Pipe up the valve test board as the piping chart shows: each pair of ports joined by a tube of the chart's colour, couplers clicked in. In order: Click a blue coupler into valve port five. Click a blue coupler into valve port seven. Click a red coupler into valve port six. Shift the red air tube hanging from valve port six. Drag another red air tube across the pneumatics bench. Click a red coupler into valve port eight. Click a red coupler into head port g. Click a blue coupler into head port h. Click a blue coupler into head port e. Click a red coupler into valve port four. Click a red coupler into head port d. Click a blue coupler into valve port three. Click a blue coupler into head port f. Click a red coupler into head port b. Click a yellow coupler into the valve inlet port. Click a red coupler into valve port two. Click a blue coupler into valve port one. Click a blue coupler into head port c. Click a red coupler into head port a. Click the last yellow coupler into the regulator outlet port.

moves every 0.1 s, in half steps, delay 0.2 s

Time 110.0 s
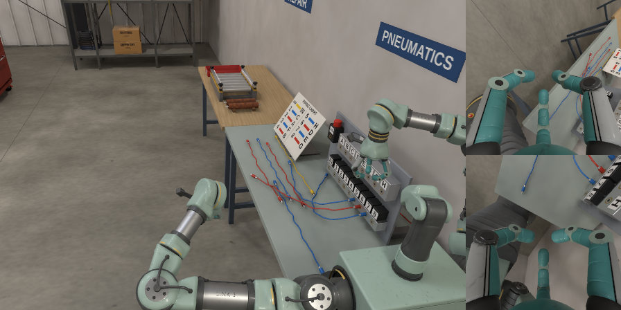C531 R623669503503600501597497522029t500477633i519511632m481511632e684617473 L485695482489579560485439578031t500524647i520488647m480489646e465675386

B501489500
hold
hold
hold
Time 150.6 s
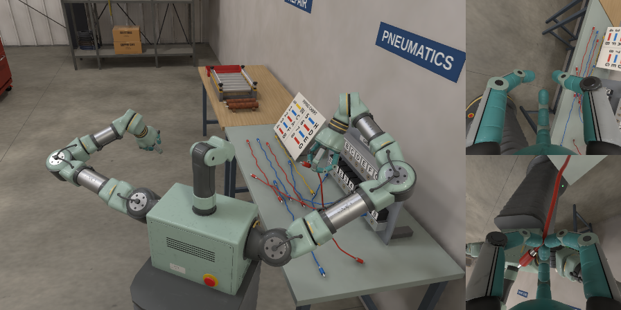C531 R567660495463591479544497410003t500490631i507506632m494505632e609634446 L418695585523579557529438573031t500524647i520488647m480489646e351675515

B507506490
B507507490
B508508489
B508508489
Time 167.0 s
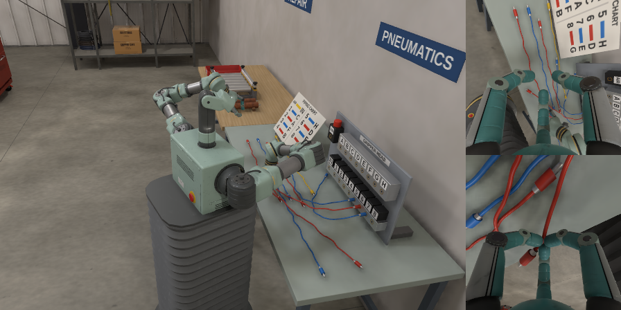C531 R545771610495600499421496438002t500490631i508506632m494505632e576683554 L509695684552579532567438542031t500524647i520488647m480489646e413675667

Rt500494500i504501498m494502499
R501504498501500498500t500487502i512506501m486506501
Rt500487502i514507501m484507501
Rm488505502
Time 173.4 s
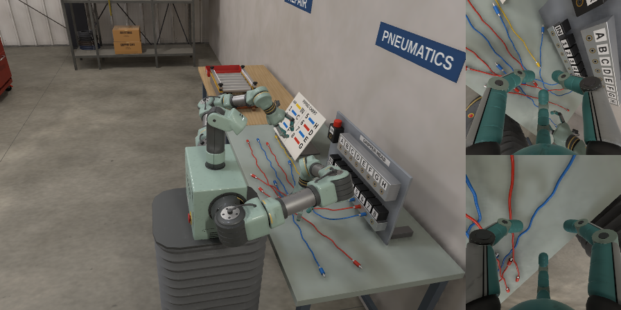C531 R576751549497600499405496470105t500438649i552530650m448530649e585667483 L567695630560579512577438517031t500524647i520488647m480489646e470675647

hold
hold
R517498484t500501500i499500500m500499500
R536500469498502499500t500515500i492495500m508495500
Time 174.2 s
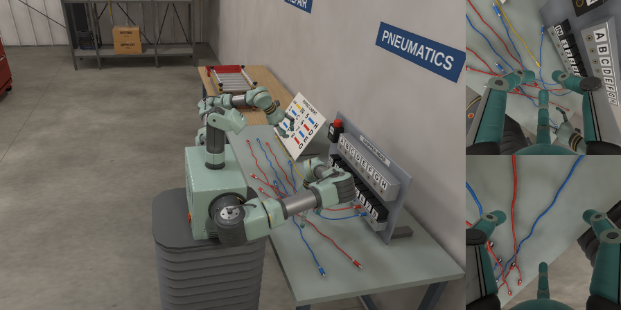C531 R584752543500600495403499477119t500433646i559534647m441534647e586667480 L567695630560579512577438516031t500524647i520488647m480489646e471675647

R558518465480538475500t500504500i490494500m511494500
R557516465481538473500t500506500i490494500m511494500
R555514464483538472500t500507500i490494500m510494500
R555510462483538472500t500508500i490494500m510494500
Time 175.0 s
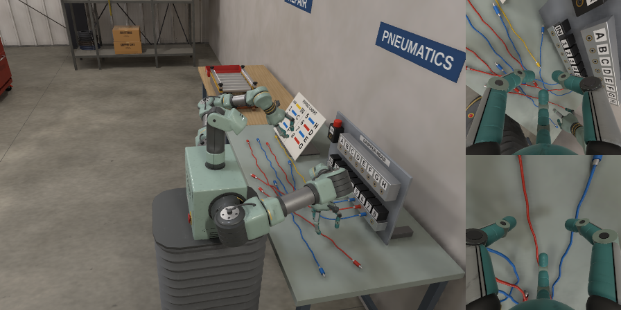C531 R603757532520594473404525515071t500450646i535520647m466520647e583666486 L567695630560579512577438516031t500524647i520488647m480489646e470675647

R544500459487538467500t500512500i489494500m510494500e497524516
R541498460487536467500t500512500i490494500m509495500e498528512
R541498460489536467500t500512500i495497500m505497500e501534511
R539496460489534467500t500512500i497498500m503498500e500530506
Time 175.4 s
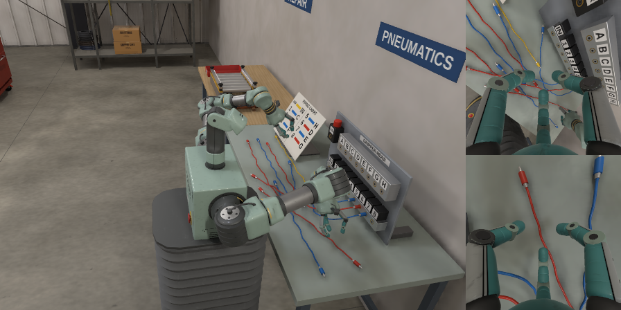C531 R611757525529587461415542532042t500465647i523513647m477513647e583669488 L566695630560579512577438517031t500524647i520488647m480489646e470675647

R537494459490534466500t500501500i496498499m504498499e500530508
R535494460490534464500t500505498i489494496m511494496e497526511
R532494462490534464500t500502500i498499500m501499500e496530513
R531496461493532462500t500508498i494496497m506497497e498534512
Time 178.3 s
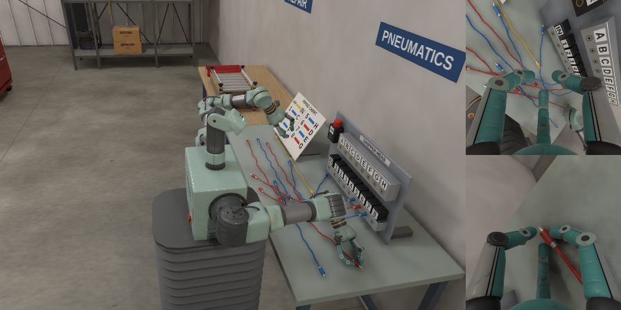C531 R630773501541564435466577554023t500480646i517509646m483509646e584693487 L566695630560579512577438517031t500524647i520488647m480489646e470676647

R497504497t500505498i493497497m506497497
Rt500508497i488495494m512495494
Rt500507497i489496495m511496495
Rt500507497i486495493m514495493
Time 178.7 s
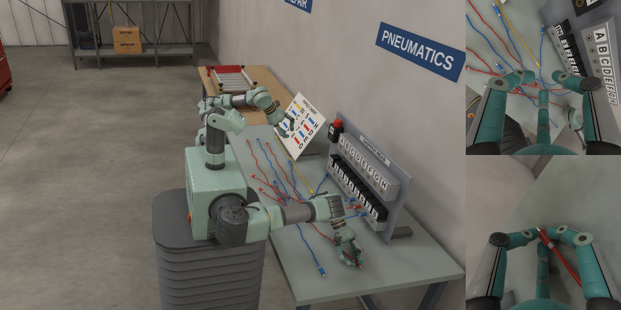C531 R630774501542564435466577554012t500487643i513505644m486505644e584694487 L566695630560579512577438517031t500524647i520488647m480489646e471676647

Rt500506497i485495492m515495492
hold
R499492498
R499484498
R499472498
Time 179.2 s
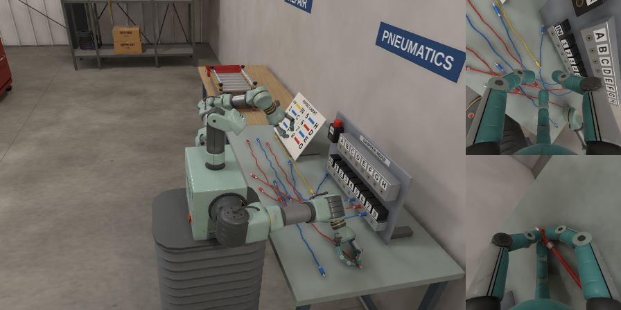C531 R630774501542564435466577554010t500489643i513504644m487504644e584694487 L567695630560579512577438516031t500524647i520488647m480489646e471675647

R499460498t500504498
R499452498
R497448497i485496492m515496492
R497454497
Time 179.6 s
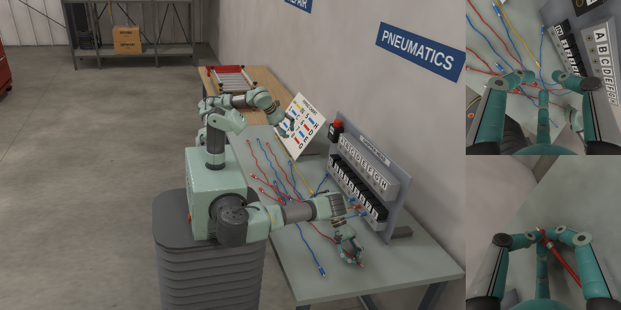C531 R630768502542564435466577554010t500490642i513504644m487504644e584689487 L567695630560579512577438517031t500524647i520488647m480489646e471676647

Ri484496492
hold
Rt500503498m516496492
hold
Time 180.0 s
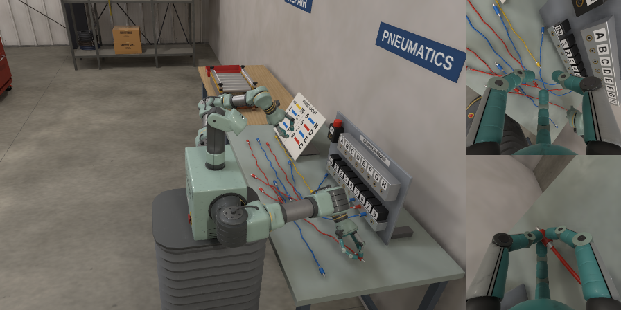C531 R630764502542564435466577554010t500490642i513504644m487504644e585685486 L566695630560579512577438517031t500524647i520488647m480489646e470676647

hold
R498474499
R498452501500496500500t500503499i484496491m516497492
R502440507500484500500
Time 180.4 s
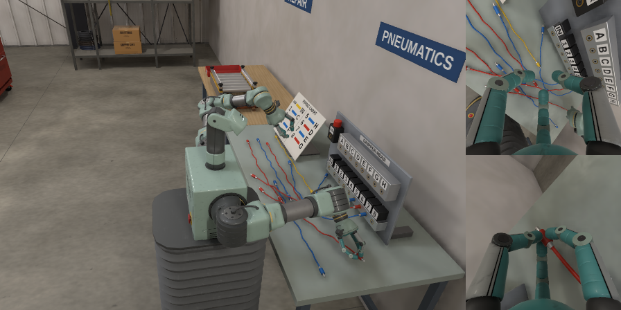C531 R630764502541564435466577554010t500490642i513504644m487505644e585684486 L567695630560579512577438517031t500524647i520488647m480489646e471676647

R507444511501470498500
R509456517503460497500
R510462522503454497500
R506466529503452497500
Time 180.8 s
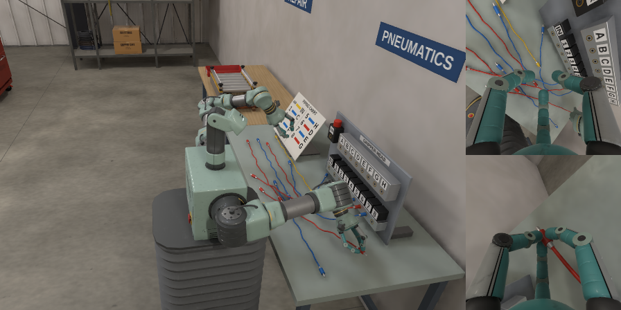C531 R631755504550563441460577550009t500490642i513504644m487505644e586676483 L566695630560579512577438517031t500524647i520488647m480489646e470676647

R502466534501452496500i483497491
R499470537501452496500
R498472541499452496500
R497478545499452498500m517497491
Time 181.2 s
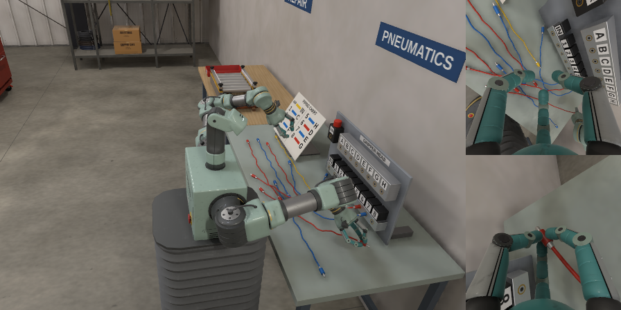C531 R633750510566563458449578537009t500490642i513505644m487505644e586669480 L567695630560579512577438516031t500524647i520488647m480489646e471676647

R500482548499452498500
R504490549499452498500t500502499
R508496550499452498500
R508504548499452498500
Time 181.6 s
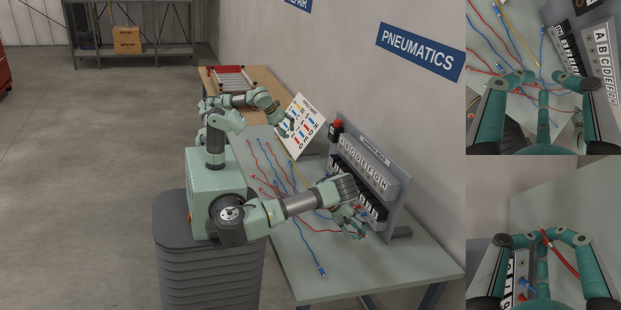C531 R633748517574562474443579524009t500490642i513505644m487505644e586666478 L566695630560579512577438517031t500524647i520488647m480489646e470676647

R510510545499452498500
R508516542499450498500
R507518540499450498500
R503520539497450495500i482497491m517497491e509520484
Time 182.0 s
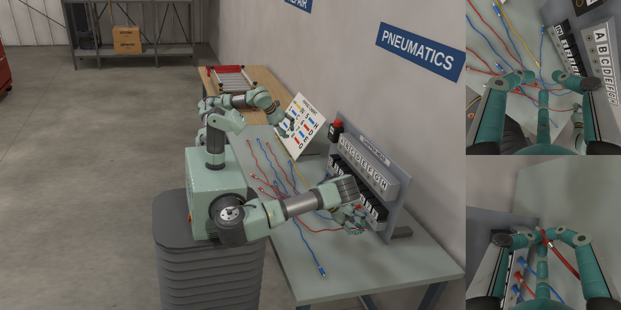C531 R635749526579560494440580507009t500490642i513505644m487505644e587667476 L567695630560579512577438517031t500524647i520488647m480489646e471676647

R503520539497454495500e503510497
R520520546499466498500e498512514
R539518551500478500500
R546516547500490500500
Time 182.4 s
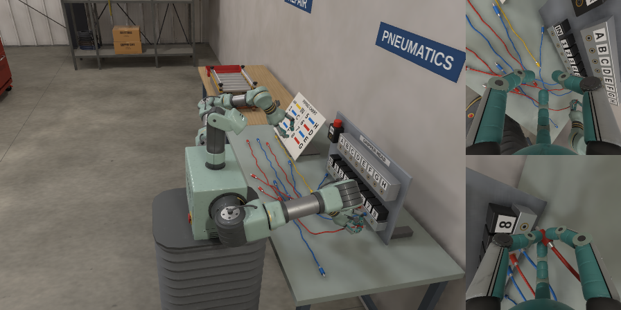C531 R637753534580559514442581490009t500490642i513505644m487505644e588669474 L567695630560579512577438516031t500524647i520488647m480489646e470675647

R543510536i482497490
R527504521m518497491
Rt500501500
hold
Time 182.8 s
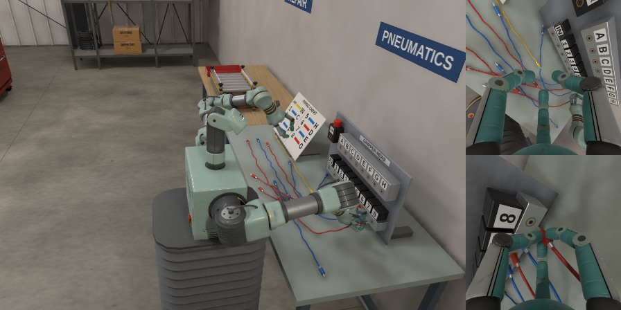C531 R644755540579559516442581489009t500490642i513505644m487505644e588674478 L567696630560579512577439517031t500524647i520488647m480489646e470675647

L497496497
hold
hold
hold
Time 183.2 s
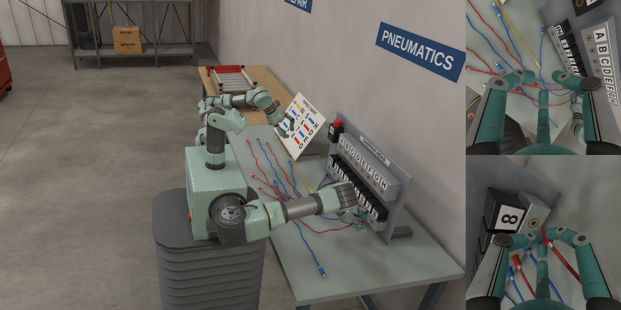C531 R644755540579559516442581489010t500490643i513505644m487505644e588674478 L566695630560579512577438516031t500524647i520488647m480489646e470675647

Ri481497490
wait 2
Rm518497490
hold
R504496499499500502500
R510496501
R516496503t500501500
R516498501499500502500
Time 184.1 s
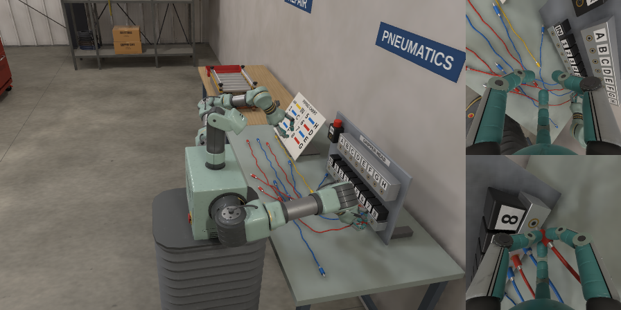C531 R645755541579559516442581488010t500490643i513505644m487505644e588674478 L566695630560579512577438517031t500524647i520488647m480489646e470675647

R515498500
R512498502
R508496500t500500499m519497490
R506496500
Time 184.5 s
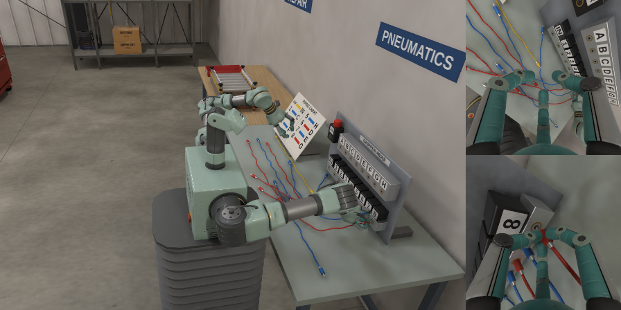C531 R648755541578560516441580488010t500490643i513505644m487505644e588675478 L567695630560579512577438517031t500524647i520488647m480489646e470675647

Ri481497490
Ri481498490
Rt500500501
Ri482498491
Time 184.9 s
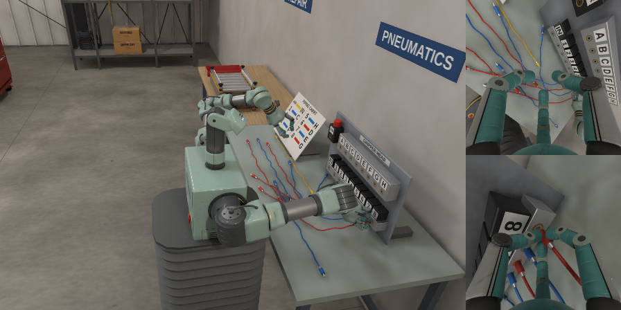C531 R648755541578560516441580488010t500489642i513505644m487505644e588676478 L566695630560579512577438516031t500524647i520488647m480489646e470675647

Ri482498490
Ri481497490
R505498497t500505497i475493484m524494485
R509498498t500506497i474493483m525493484
R513498500
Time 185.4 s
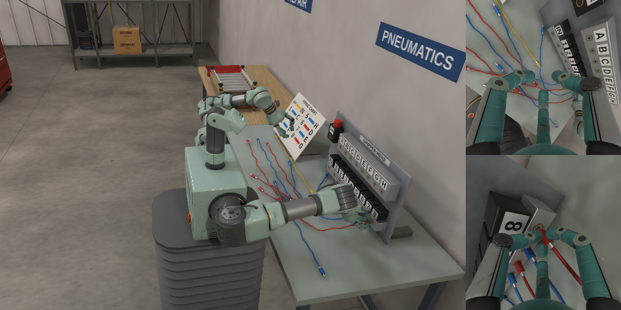C531 R648755542578560516441580488009t500490642i513505644m487505644e588676478 L566695630560579512577438517031t500524647i520488647m480489646e470675647

R515498500
R516498501t500504498
R518498501m526493484
R522498503i476493485
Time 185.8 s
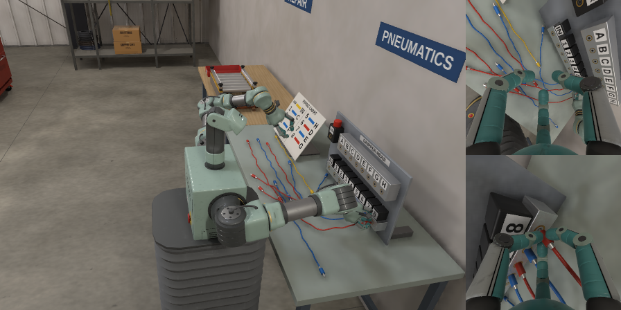C531 R650755542578560516441580488008t500491642i512506643m487506644e588677478 L566695630560579512577438516031t500524647i520488647m480489646e470675647

R525498501
R527500502t500503499i475493485
Rt500508495i479489487m520489487
R515500500
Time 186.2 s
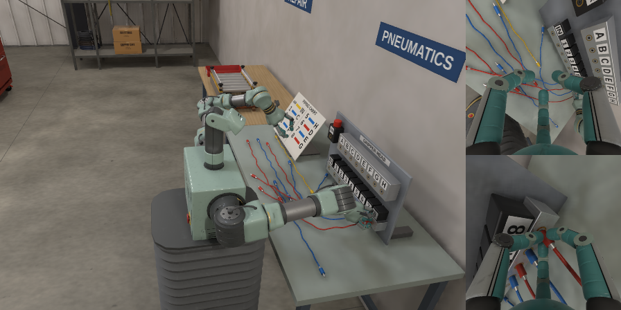C531 R651755542578560516441580488008t500492642i513506643m488506643e588678479 L566695630560579512577438516031t500524647i520488647m480489646e471675647

R511500499
R499502498t500504498i479493487m520493488
R493502496i479493488m519492488e498498506
R489502495e499498504
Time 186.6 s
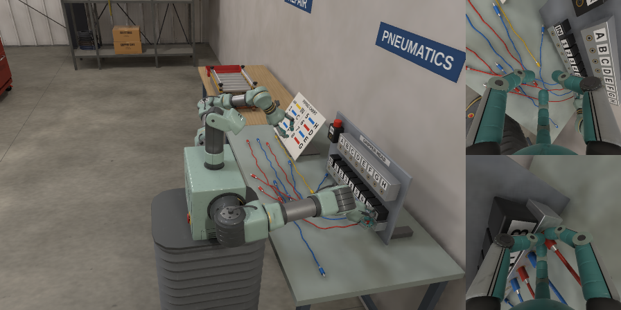C531 R652754542578560516441580488004t500495639i513503643m488503643e588678479 L566695630560579512577438516031t500524647i520488647m480489646e471675647

R485502493m519493488e498496506
R485502493
Rt500506496m519495488
hold
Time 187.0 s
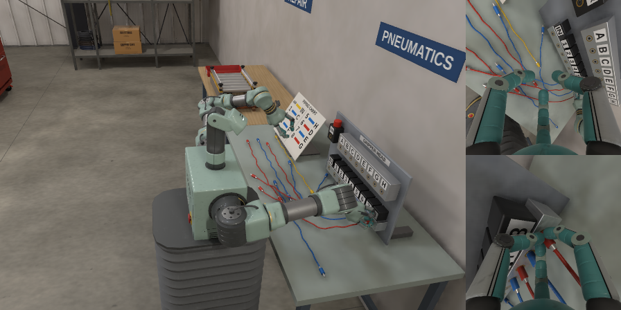C531 R652755542579560516442580488005t500493640i512501643m488501643e588676479 L567696630560579512577439517031t500524647i520488647m480489646e470675647

Rt500506496m520495488
Ri480495487
hold
Rt500505497i482494488m519496489 L495502494
R495498496t500499501i489498494m511500495 L488522486
R497498497t500489505i502505501m499507501 L484544478499496502500
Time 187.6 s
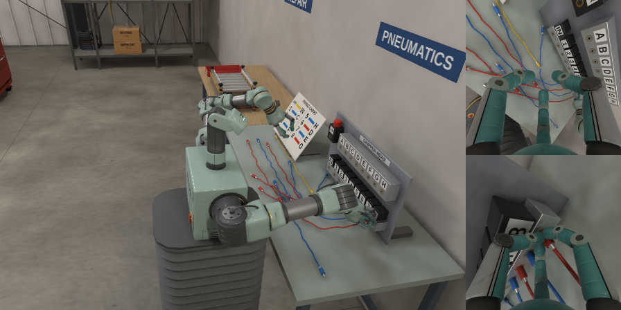C531 R651755542579560516442580488005t500493640i512500643m488500643e587676479 L567696630560579512577438517031t500524647i520488647m480489646e470676647

R497496497t500484506i509509504m492511504 L487558473493488508500
R495498496t500485505i511511504m489510504 L496562472487476515500
R497498497t500486504i509510503m491510503 L506560473483468522500
R497496495t500487504i502506501m497504501 L510558474482462524500
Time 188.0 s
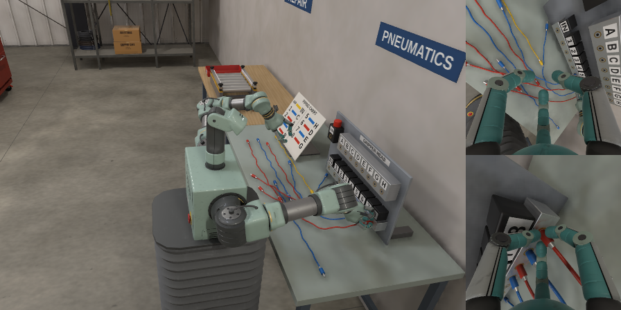C531 R650755542578560516441580488022t500484644i519507646m482508646e587676479 L564704627557581513578441522031t500524647i520488647m480489646e470677647

R493492494t500487504i499502500m501501500 L509556476484460524500
R485482493t500486505 L506556475486458525500
R470468489 L499554475489456524500
R453450484t500488504 L497552474493456523500
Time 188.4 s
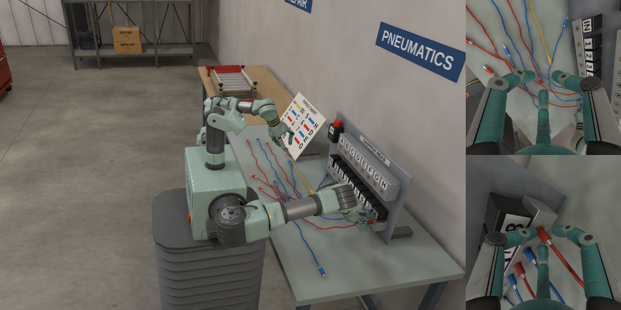C531 R648754541578560516441580488032t500476646i521512647m479512647e587675478 L566715623541590516577457546031t500524647i520488647m480489646e480673647

R433432467t500497501 L495552475495456524500e572478490
R422420447499500504500t500506498 L493550475497454522500e572478488
R427418417t500508498 L489550474500454521500
R441424392498500506500t500506498e494408415 L487548475502452520500
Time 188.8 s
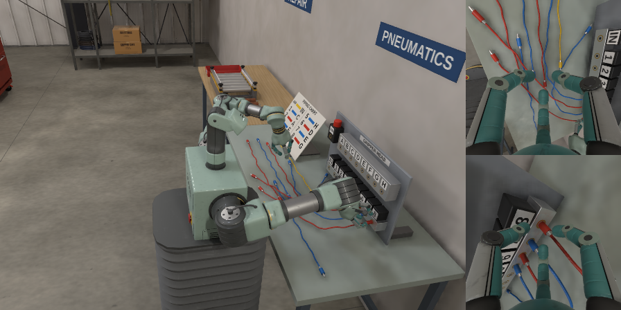C531 R640746538578560516441580488036t500470648i521512647m479512647e587665475 L565722620526594521570467563031t500524647i520488647m480489646e490670646

R455434373500500508500e493416391 L487548475505454518500
R466440364500500508500 L486548477507452517500
R471444362499500510500 L484546478511454514500
R471444362497500510500e483460349 L482546478512452514500
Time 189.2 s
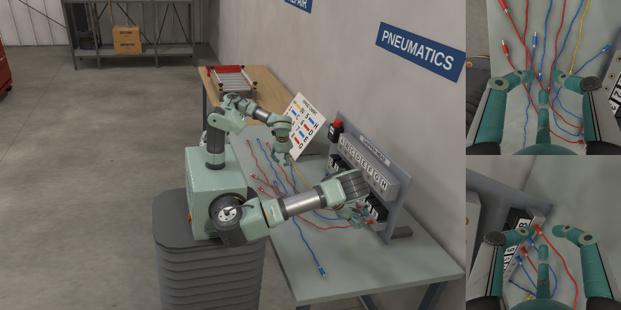C531 R632735521576563516438578488032t500476646i521512647m480512647e586650459 L563731617510596527555472579031t500524647i520488647m480489646e501668643

R473444362497500510500e479480335 L479544479515454513500
R471444362497500510500e471496326 L477542479517454512500
R473444362497500510500e459506323 L475540480520454508500
R473444362497500510500e447516323 L475540480523454507500
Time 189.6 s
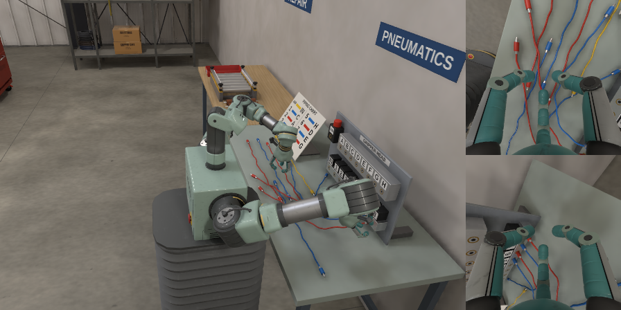C531 R627726496572567515434574486032t500476646i521512647m480512647e583645434 L559739614494593536533468589031t500524647i520488647m480489646e511669640

R473446362499500510500e434522330 L474540482524456505500
R473446362499500510500e422530335 L474538482526458504500
R473446362499500510500e411532344 L474536484529460502500
R472444364497500510500e405544352 L473534486532460499500
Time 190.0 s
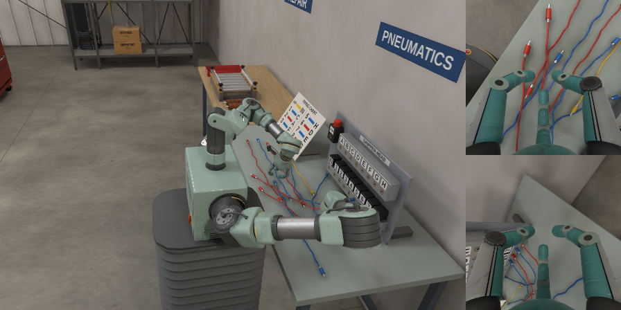C531 R623718475569571515430570486032t500476646i521512647m480512647e573647406 L555745611481587545512457589031t500524647i520488647m480489646e521672636

R472444364498500508500e397548364 L475534486532462497500
R472444364498500508500e395558378 L474532488535462496500e560520462
R472446364498500508500 L474532490535464494500e558516461
R472446364498500508500 L475530494538466491500e556518459
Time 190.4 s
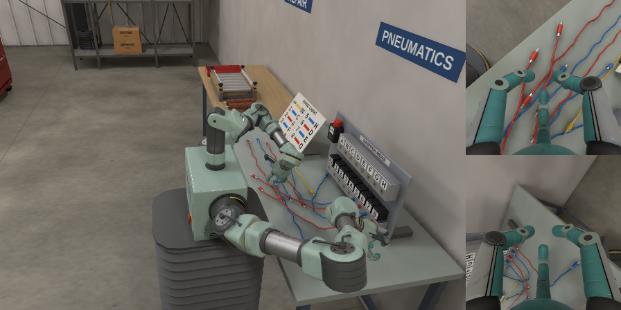C531 R620710456566574514427567485032t500476646i521512647m480512647e557654383 L551750610473580554496443582031t500524647i520488647m480489646e530676631

R472446364498500508500 L476528497539470489500e551518461
R473446369498498508500e411570436 L477528501538472486500e546518459
R476450380498498508500e429570451 L479532508531478486500
R477456397e445560467 L481538513524484489500
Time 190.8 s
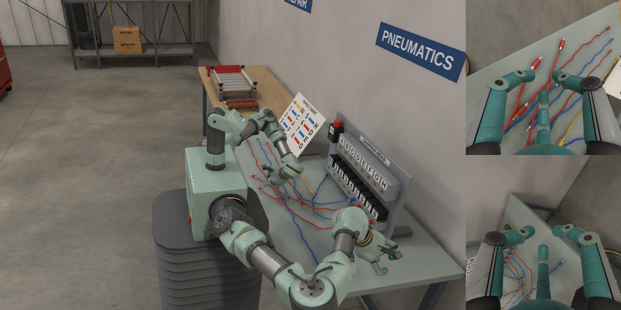C531 R616702434563577513425564485032t500476646i521512647m480512647e539664369 L548755609466569564479428567031t500524647i520488647m480489646e538678625

R482466421e462538480 L485542516514490494500
R487474446 L490538514
R490484470 L493526510
hold
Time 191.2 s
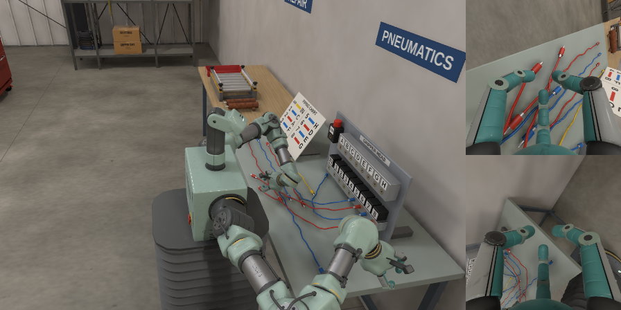C531 R613696419561578514423562484032t500476646i521512647m480512647e531673364 L545761611464563569471423556031t500524647i520488647m480489646e541683623

hold
hold
hold
hold
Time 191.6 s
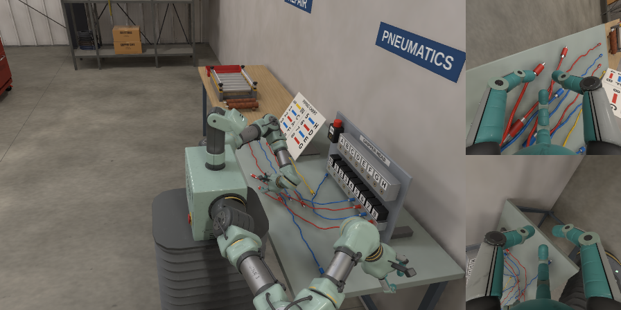C531 R612696418561578513423562484032t500476646i521512647m480512647e530674363 L545763611464564568471423556031t500524647i520488647m480489646e540684623

hold
R497496503499500502500 L497498503
R496494505 L496500505
hold
R496496505
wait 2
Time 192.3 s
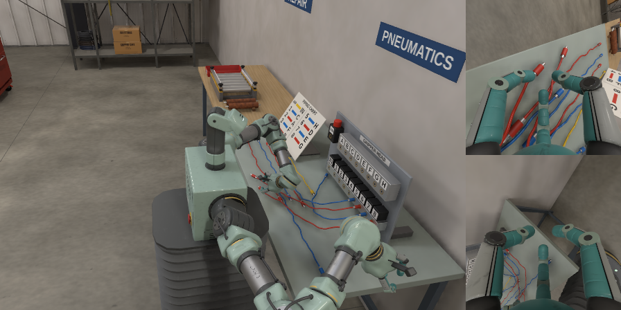C531 R612696418560579513423561484032t500476646i521512647m480512647e531673364 L545763612464564568471423557031t500524647i520488647m480489646e540685623

hold
L495504511
L489512522
L484520533500498500500
L481526536
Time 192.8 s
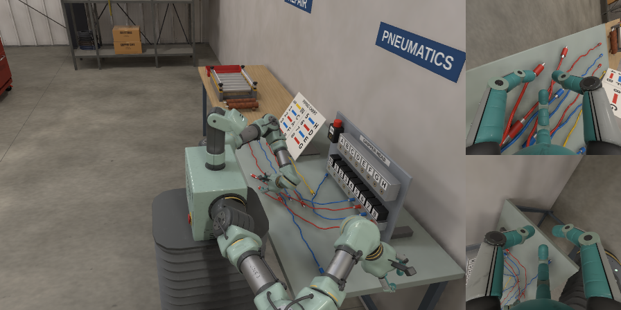C531 R612696419560579513423561484032t500476646i521512647m480512647e531673364 L545764613464564568471423556031t500524647i520488647m480489646e539685624

L481530536500496500500
L482532532
L486530525
L489526516t500499500i499500500
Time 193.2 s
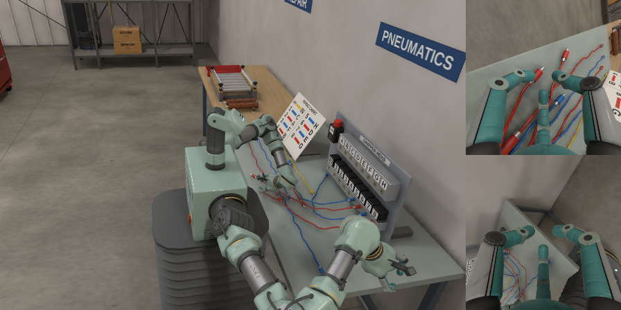C531 R612696419560579513423561484032t500476646i521512647m480512647e531673364 L542768618463563568470423556031t500524647i520488647m480489646e536688627

L493520508t500495498i495503498m504502498
L495518503t500496500i497502500m502501500
L498514501t500497500i497502500m503502501
L500512500m502501501
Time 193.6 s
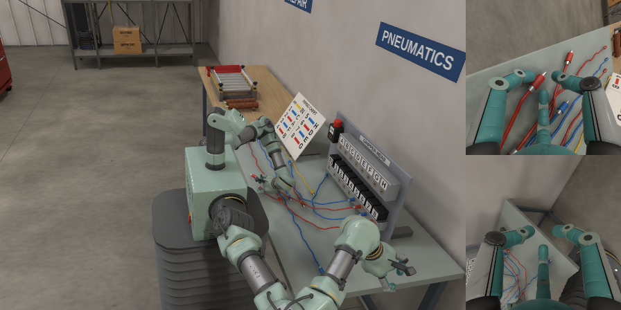C531 R612696419560579513423561484032t500476646i521512647m480512647e531673364 L541772620463563568470423556026t500521646i518490646m481489645e534690627

Lt500496498i494503498m505502498
Lt500491496i488506495m511504495
Lt500500501i500498501m500498501
Lt500501502m497496502
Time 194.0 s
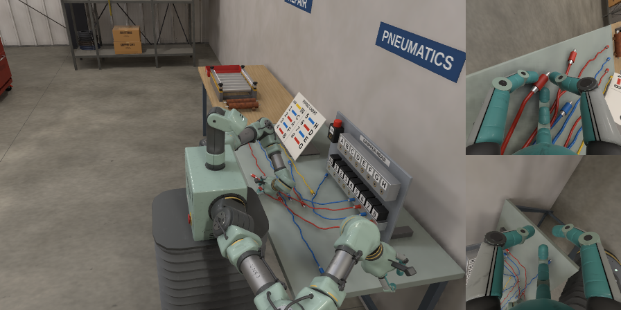C531 R612696419560579513423561484032t500476646i521512647m480512647e531673364 L541774620463563568470423556015t500515645i514494645m485493645e535692627

Lt500500502
Lt500496500
Lt500495500
Lt500496500
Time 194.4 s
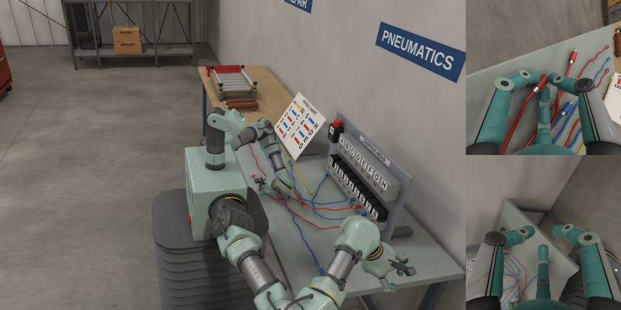C531 R612696419560579513423561484032t500476646i521512647m480512647e531673364 L541774620463563568470423556015t500514646i514494646m484493645e535692627

Lt500499500i500498501m499497501
Lt500496497i493502497m506501498
Lt500490494i486506493m513505494
Lt500486492i482509489m518508490
L498492501t500488494
